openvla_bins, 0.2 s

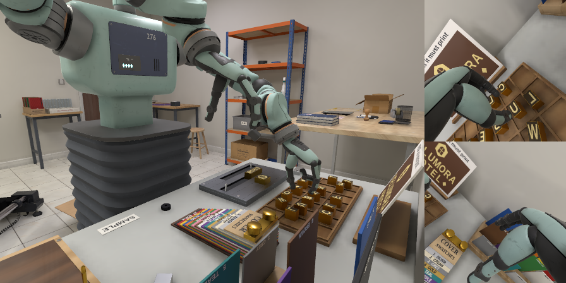R 32 -40 416, 0 98 22, 76 14 -63, 81, tips 13 -10 103, 18 89 104, 3 90 105. L 210 108 561, 1 98 22, -76 -14 64, 17, tips 13 -18 104, 13 -60 105, 5 -36 62. Base. Camera 303, 0 -98 -22

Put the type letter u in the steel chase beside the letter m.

128 128 128 128 128 128 255 128 128 128 128 128 128 128 128 128 129 135 129 128 128 128 56 128 128 128 128 128 128 128 128 128 128 128 128
